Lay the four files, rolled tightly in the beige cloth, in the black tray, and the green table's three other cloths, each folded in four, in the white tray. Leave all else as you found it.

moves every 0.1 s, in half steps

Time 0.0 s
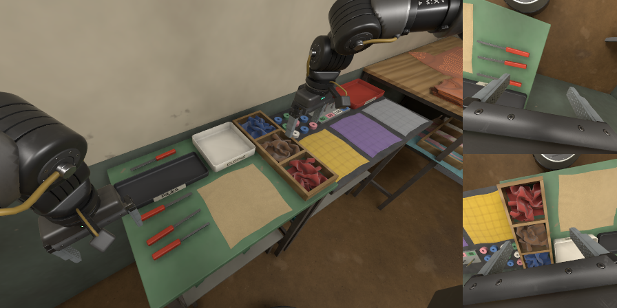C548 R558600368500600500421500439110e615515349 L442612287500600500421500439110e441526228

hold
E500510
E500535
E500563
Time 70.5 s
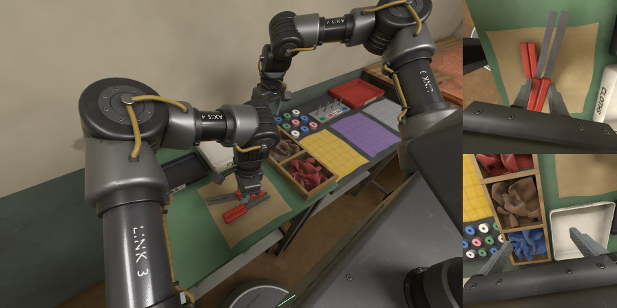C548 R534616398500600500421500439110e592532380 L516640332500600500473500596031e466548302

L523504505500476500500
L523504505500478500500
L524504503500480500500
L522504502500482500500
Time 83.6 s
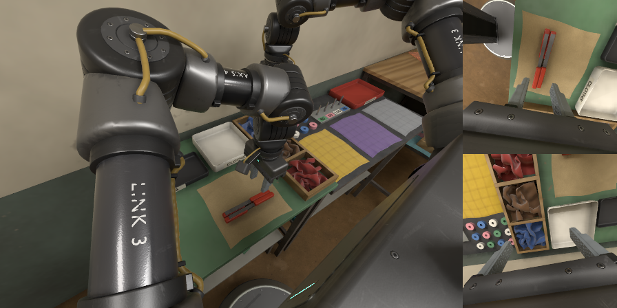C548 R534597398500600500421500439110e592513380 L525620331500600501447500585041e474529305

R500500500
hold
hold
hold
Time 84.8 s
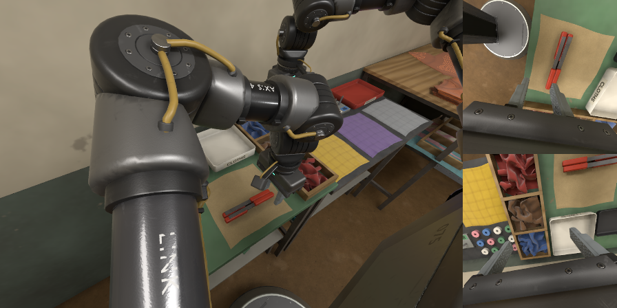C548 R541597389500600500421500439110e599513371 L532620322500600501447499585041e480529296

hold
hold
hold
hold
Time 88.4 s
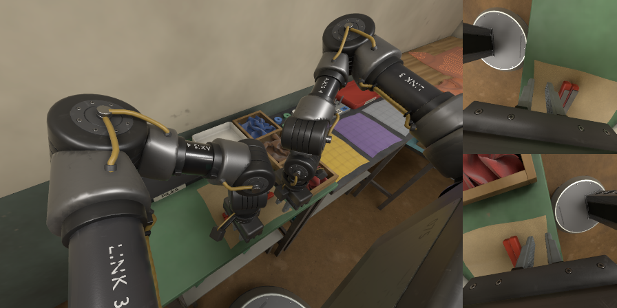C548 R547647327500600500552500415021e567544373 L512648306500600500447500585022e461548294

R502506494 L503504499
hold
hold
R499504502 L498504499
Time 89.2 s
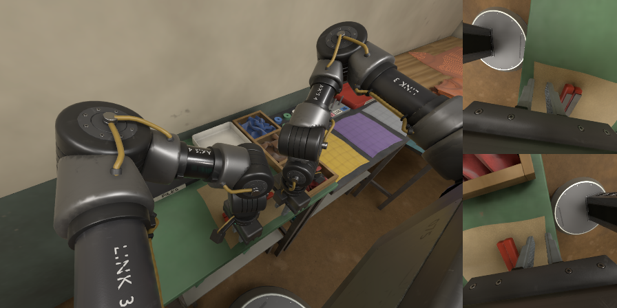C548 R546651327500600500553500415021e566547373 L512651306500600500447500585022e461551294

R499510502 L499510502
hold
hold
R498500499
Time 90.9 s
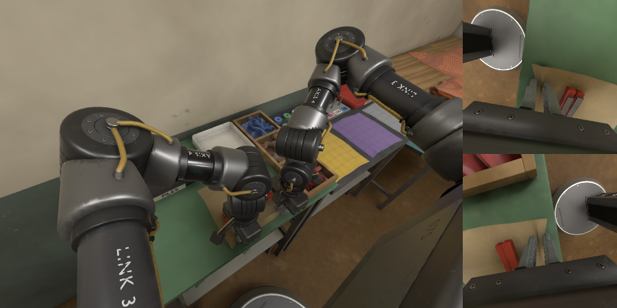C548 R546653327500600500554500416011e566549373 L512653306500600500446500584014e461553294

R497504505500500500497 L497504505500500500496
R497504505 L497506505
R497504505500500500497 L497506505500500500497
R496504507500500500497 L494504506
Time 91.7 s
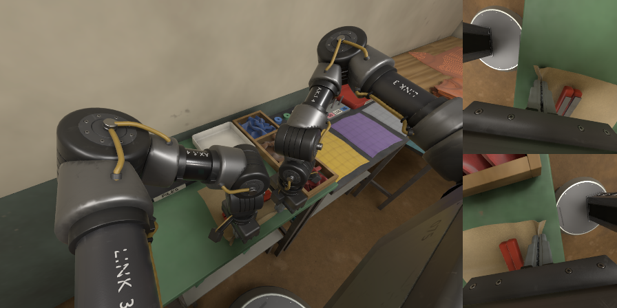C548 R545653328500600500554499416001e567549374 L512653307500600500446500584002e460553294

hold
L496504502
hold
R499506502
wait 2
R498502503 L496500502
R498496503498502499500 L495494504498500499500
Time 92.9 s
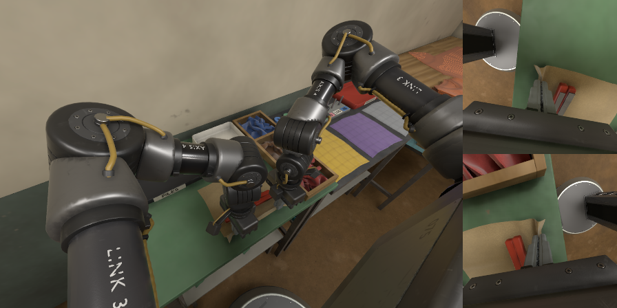C548 R544649329502600497553496415001e570546375 L511649309502600496446504584002e459550293

R496486507493500496500 L496486507492500495500
R495488508493500493500 L495486508492500495500
R495488508491500492500 L494488510490500494500
R494488510488500492500 L494488510488500492500
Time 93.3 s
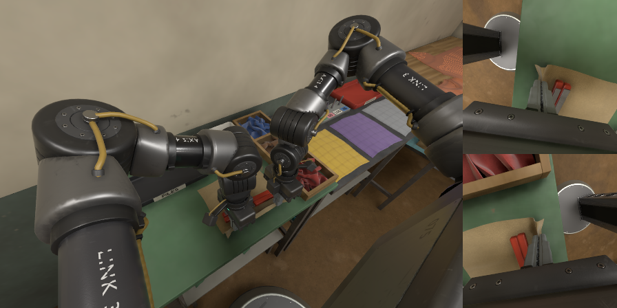C548 R543647331507599491553489416001e572543375 L509646311506599490447512584002e458549292

R494490510488500492500 L494492510488500492500
R494492510488500492500 L494492510488500492500
R492494512488500492500 L494494510488500492500
R492494512488500492500 L492494512490500494500
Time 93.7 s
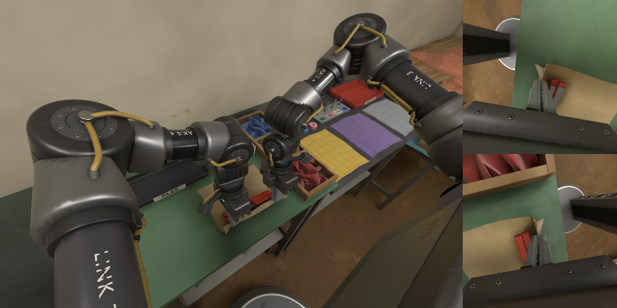C548 R542645333512598482552479417001e575543376 L508644313511598481448522582002e457549291

R492494512488500492500 L491496511490500494500
R492494512488500492500 L491496511488500492500
R492496512488500492500 L492498512488500492500
R492498512488500492500 L492498512488500492500
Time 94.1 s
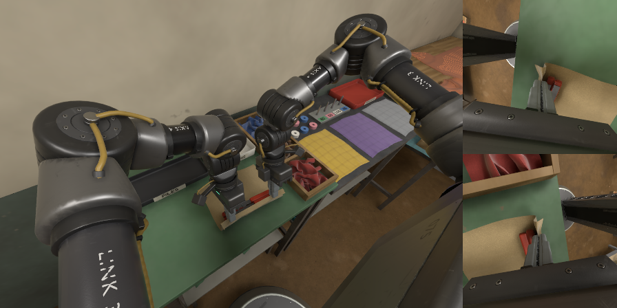C548 R540643336517595474551469420001e576543376 L506644315517595473449531580002e458550292

R494498510488500492500 L491498511487500491500
R494500510487500491500 L492500509487500491500
R494502510486500489500 L494502510487500491500
R495502508486500489500 L494504510485500490500
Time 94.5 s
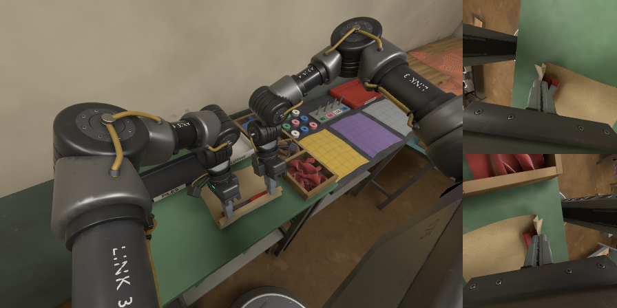C548 R539643338522591466549459423001e573545376 L505643317522591465451541577002e461551294

R495502508485500490500e479508492 L492504509484500492500
R495504508485500490500e480508494 L494506510484500492500
R496506510485500490500e477512492 L494508510485500490500
R496508510485500490500 L494508510485500490500
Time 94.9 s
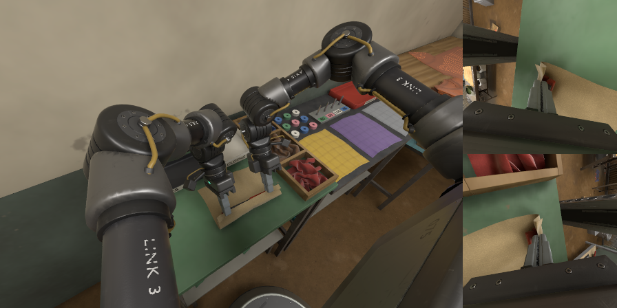C548 R538644340529584454545446429001e569547374 L503645320529584454455554571002e469554297

R495508508488500492500 L494508510488500492500
R494506506492500495500 L495508508492500495500
R496502502495500497500 L498504503495500497500
hold
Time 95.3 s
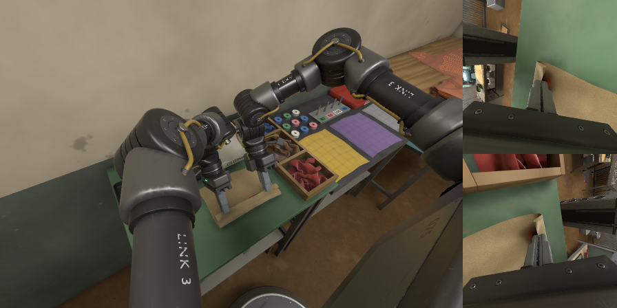C548 R537645342533579448542439433001e565550373 L503646322533579448457561567002e477558300

hold
hold
R500500500
hold
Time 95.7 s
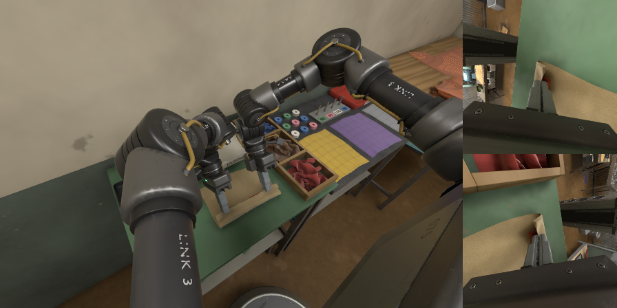C548 R537645342533579448542439433001e565550373 L503646322532579448457561567002e477557300

hold
hold
hold
R501498498501500498510 L499500497500500500510
R504498498 L500498496
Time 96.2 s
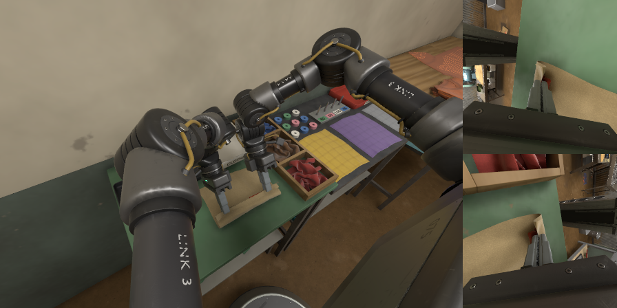C548 R537645342533579449542439433001e565550373 L503646321532579448457561567005e477557300

R503496495 L503496495
R503494495498500499516 L504492493498500499507
R504492493 L504492493
R504494493500500500506 L504496493501500498506
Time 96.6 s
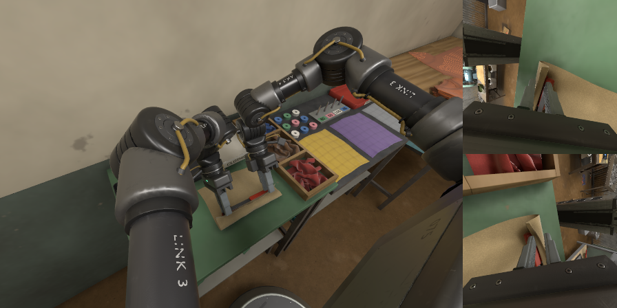C548 R538644340534579448542438433023e565549373 L503645320533579448458562566024e475557300

R502494497 L503496495
R502496497 L503496495500500500500
hold
L501498498
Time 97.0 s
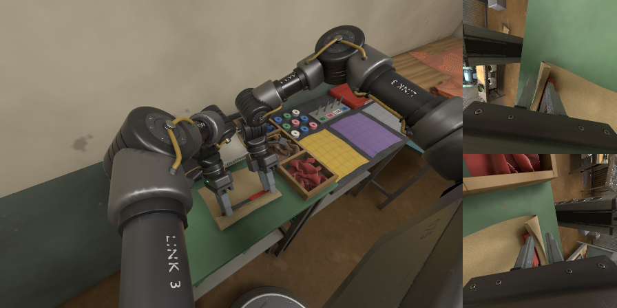C548 R538643340533579449542439433023e566548373 L504644319533579448458561567024e473556299

hold
hold
hold
hold
R499500497501500503500 L500500500502500501500
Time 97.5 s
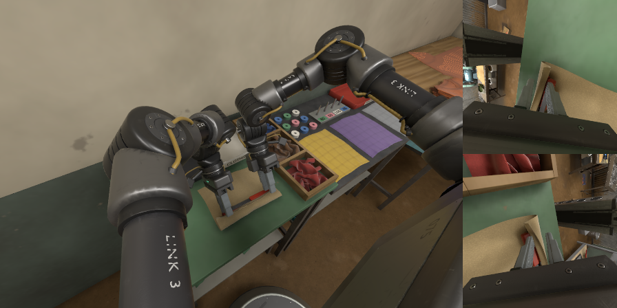C548 R538643340533579448542439433023e566548373 L504644319533579448458562567024e473556299

R498500496504500505500 L501502498506500502500
R494500494511502509500 L501502498513500506500
R493500493516502512500 L499502497518498509500
R492500490518500516500 L500502496522498510500
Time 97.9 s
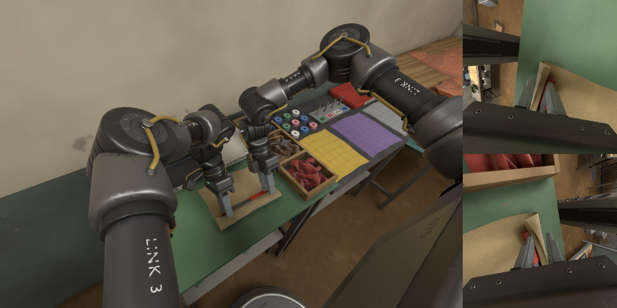C548 R537644339528584454545446429023e570547375 L504644319530584455455554571024e466555297

R492502490520500517500 L502502497524498511500
R493502493523502520500 L502502497527498513500
R493502493523502520500 L501502498527500513500
R494502494521500518500 L503502499525500513500
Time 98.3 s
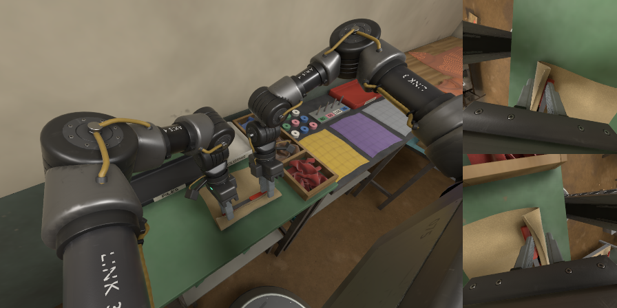C548 R535644337516593468550464421023e574545376 L504645318523593472451536580024e456553291

R496502495521500518500e511486502 L503504499523498512500
R499506497521502518500 L500508500525498513500
R501510498521502516500 L500510500524500515500e489490495
R500510500520500513500 L500510500520500513500e498490499
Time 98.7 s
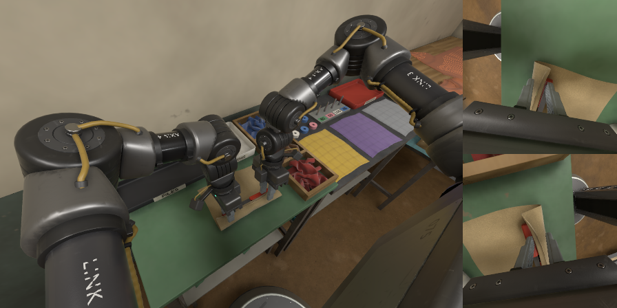C548 R535645336505598481553482417023e576544377 L504646318514598487448519583024e453552290

R500508500518500509500 L500508500515500510500
L499506497508500505500
hold
L500502500
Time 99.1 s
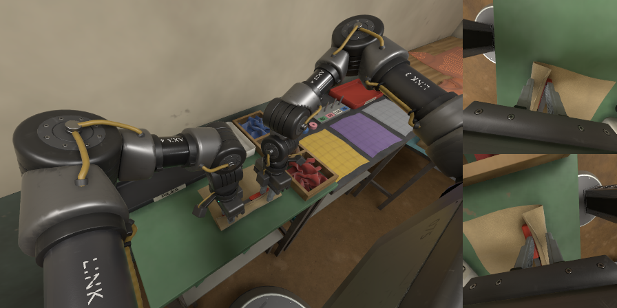C548 R535646336500600491553493416023e574544376 L504648318509600497447507585024e453551290

hold
hold
hold
hold
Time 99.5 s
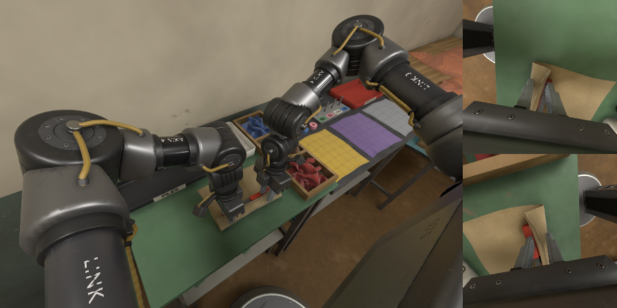C548 R535646336500600491553492416023e574544376 L504648318509600497447507585024e454551290

hold
hold
hold
hold
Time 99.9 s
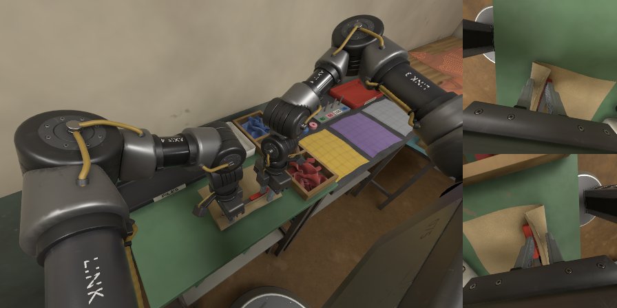C548 R535646336500600491553492416023e574544376 L504648318509600496447508585024e454551290

hold
hold
hold
hold
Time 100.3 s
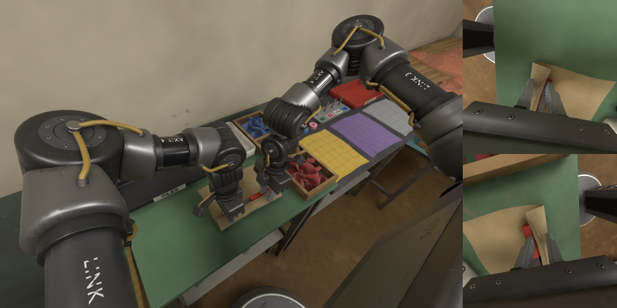C548 R535646336500600491553492416023e574544376 L504648318509600496447508585024e454551290

hold
hold
hold
hold
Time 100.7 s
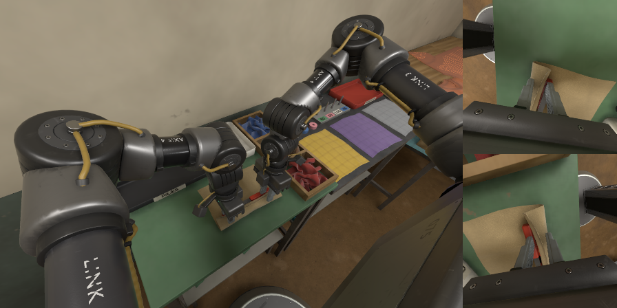C548 R535646336500600491553492416023e574544376 L504648318509600496447508585024e454551290

hold
hold
hold
hold
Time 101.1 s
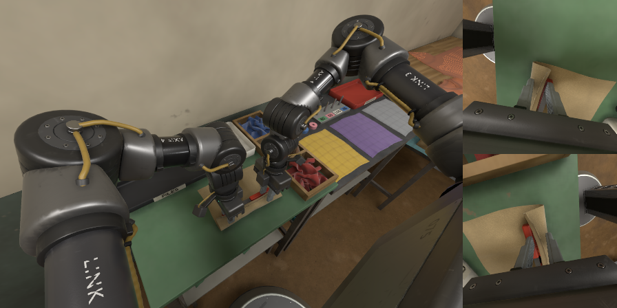C548 R535646336500600491553492416023e574544376 L504648318509600496447508585024e454551290

hold
hold
hold
hold
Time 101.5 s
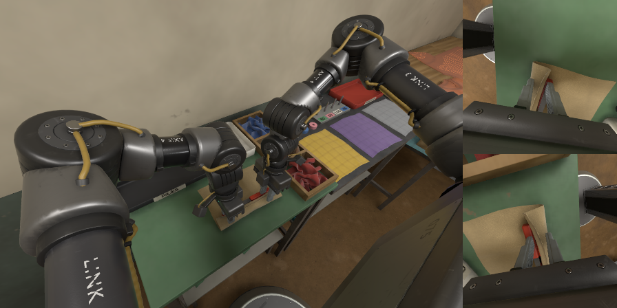C548 R535646336500600491553492416023e574544376 L504648318509600496447508585024e454551290

hold
hold
hold
hold
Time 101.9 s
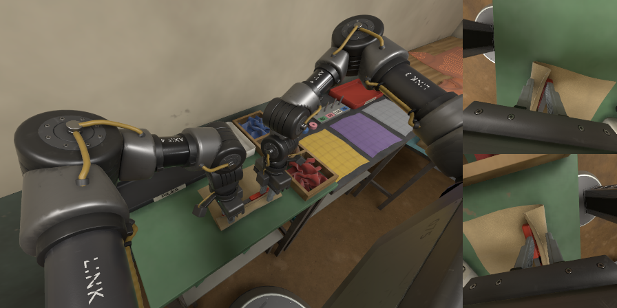C548 R535646336500600491553492416023e574544376 L504648318509600496447508585024e454551290

R500500500500500500494 L500500500500500500494
R500500500499500502488 L500500500500500500488
hold
R502502501502500501492 L502500501499498502495
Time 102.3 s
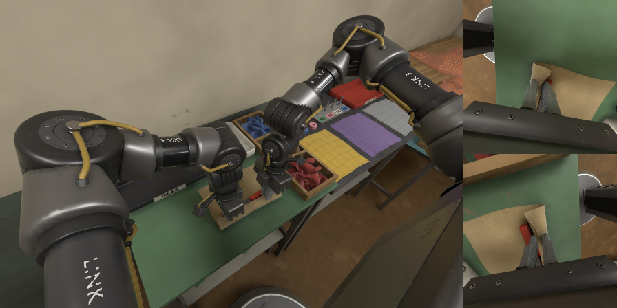C548 R535646337499600490553492416011e575544376 L504648318509600496447508585012e454551290

hold
R500502500500500500495
hold
R499502502
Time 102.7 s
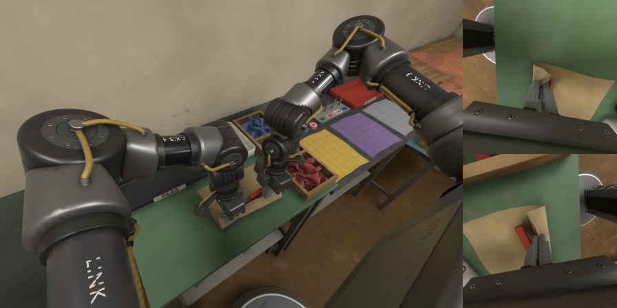C548 R535647337499600491554493416001e575544376 L505648319508600496446507584007e454551290

hold
hold
hold
hold
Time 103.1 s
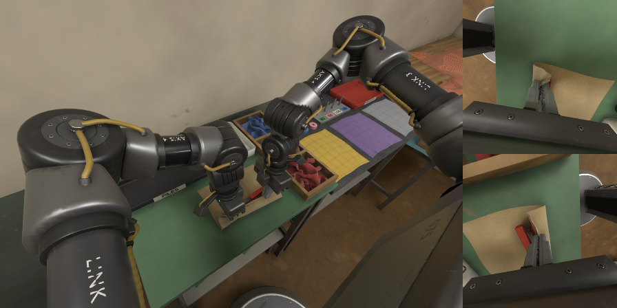C548 R535647337499600491554493416001e575544376 L505648319508600496446508584007e454551290

hold
R499500502497500498500 L500502500497500498500
R498498503492500495500 L499500502493502493500
R497498505485498490500 L497500505488502490500
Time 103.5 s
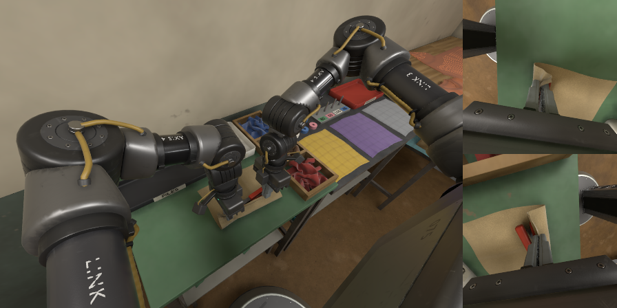C548 R535646337502599487553488416001e575544376 L504647319511599492447512584006e454552290

R496498507481498488500 L496498507483500486500
R495496508478500486500 L495498508478500486495
R495496508479500484500 L493498507478502486500
R497498508479500484500 L496500507480502487500
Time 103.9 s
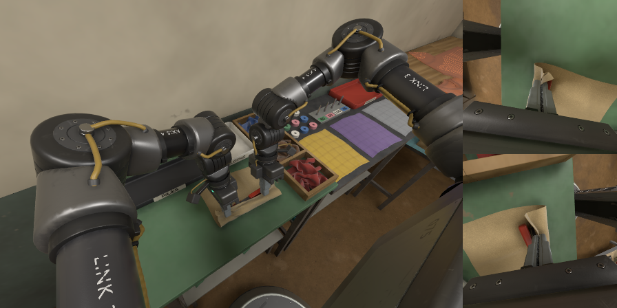C548 R534646339512595472552470420001e575545377 L503647320521595477450530581002e455553291

R496500507478500486500 L494500506480500487500
R496500507478500486500 L494502506478500486500
R496502507478498486500e471510489 L492502509478500486500
R496502507476498485500 L494502510478502486500
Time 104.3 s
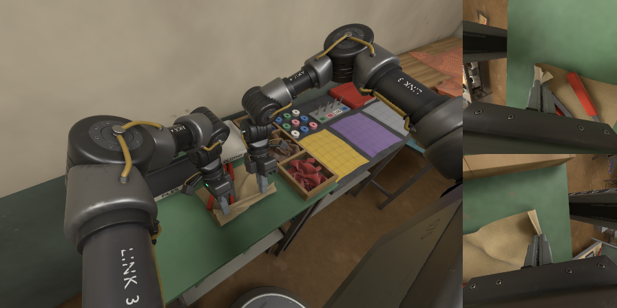C548 R533646340521588457549452427001e571548376 L502647322530588462454548575002e461556294

R496502507476500485500 L495502508478502486500
R497500505480500487500 L497502505480500487500
R497500505483500489500 L498502503483500489500
R498500503489500491500 L498500503487500491500
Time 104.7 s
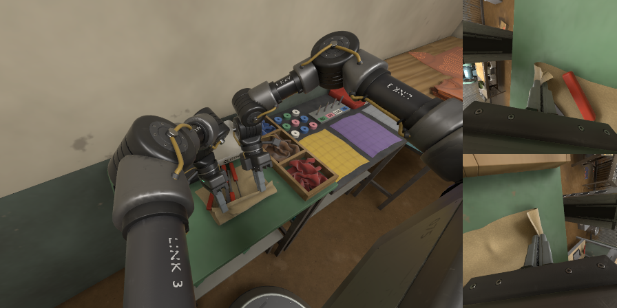C548 R532646342529578445543438435001e565551373 L502648323538579451460562568002e473560299

R499500502493500493500 L498500503492500495500
hold
hold
hold
hold
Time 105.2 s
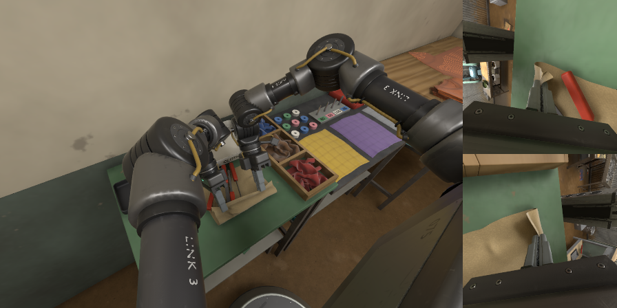C548 R532646342530577443542436436001e562552372 L501648324539577449460564566002e478561301

hold
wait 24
R501498498503500502500 L500496496503500502500
R503494495508500505500 L502492494507500504500e462480490
R505488492513500509500 L504484490512500510500e442466479
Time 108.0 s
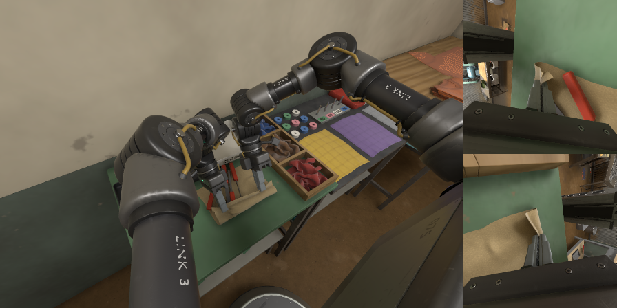C548 R532645342529579446543439434001e564551373 L501647323537579451459562568002e474559299

R508486488519500512500 L506480487517500514500e431464475
R510486488524500515500 L508476488524500515500
R509486487525500516500 L509478487525500516500
R510490485524500515500 L509484487524500515500
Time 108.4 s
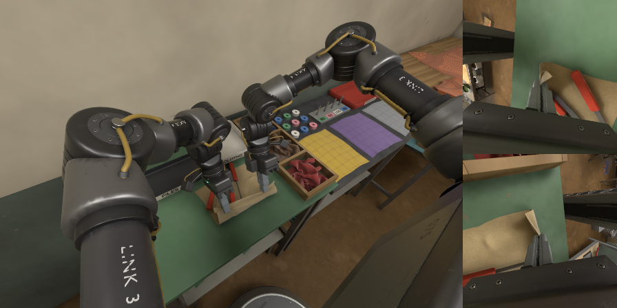C548 R534643339520589459549455425001e572546376 L503643321528589464454545576002e460553294

R510494485521500516500 L510492485522500514500
R510498485520500513500 L509498482520500513500
R511500483520500513500 L512500481520498513500
R513502480520500513500e504486500 L512502481520498513500
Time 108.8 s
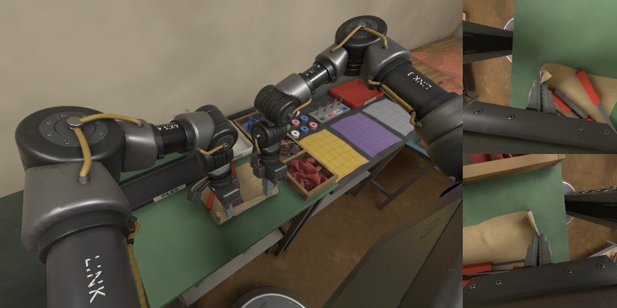C548 R536642336511596474552472420001e576544377 L505642317519596479449528582002e454550290

R515504481520502513500e498488496 L513504480520500513500
R515506481519500512500 L514504478519500512500
R513506480519500512500 L511504479517500511500
R512506481517500511500 L510506480517500511500
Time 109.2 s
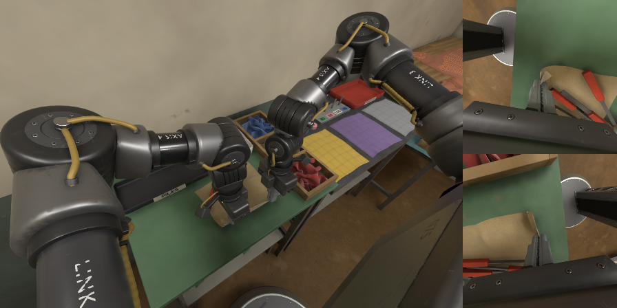C548 R538643331501599487554489416001e575542376 L508643313511599493447512584002e453549289

R511506483515500510500 L509508482517500511500
R512510484516500508500 L510510485514500511500
R511512486516500508500 L510510485512500510500
R511514486515500510500 L510514485513500509500
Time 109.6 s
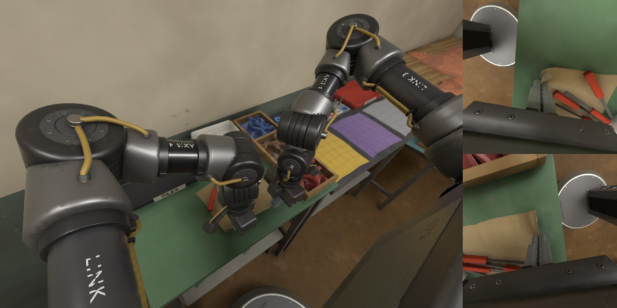C548 R541645328495600499554502416001e569543374 L510645310503600504447498585002e456550291

R509516487515500510500 L508516484515498510500
R509518487513502509500 L508518484515498510500
R509518487513502509500 L509518487513500509500
R508516488512500508500 L508516488510500506500
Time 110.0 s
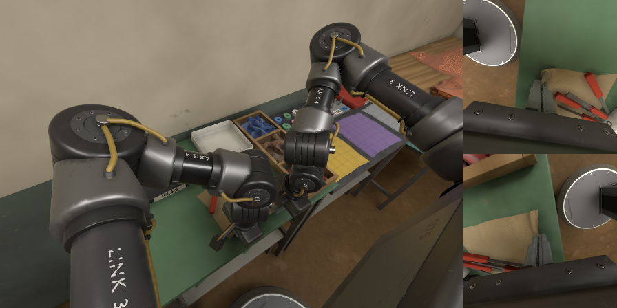C548 R542649325488599509552514416001e559547370 L512649307497599515447486584002e461552294

R506514490511500505500 L505514489507500507500
R504510493508500503500 L504510493507500504500
R502506497505500503500 L503506495505500503500
hold
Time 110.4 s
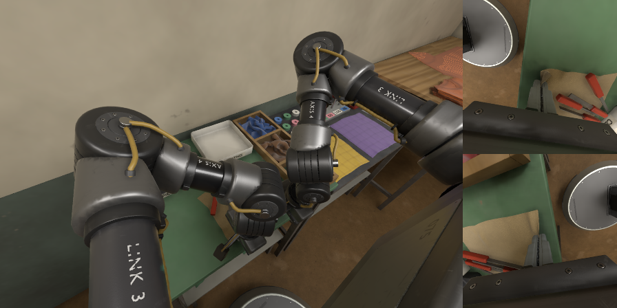C548 R543651323485598515552520417001e551550365 L513651305494598520447480583002e465554296

hold
R503500499
hold
hold
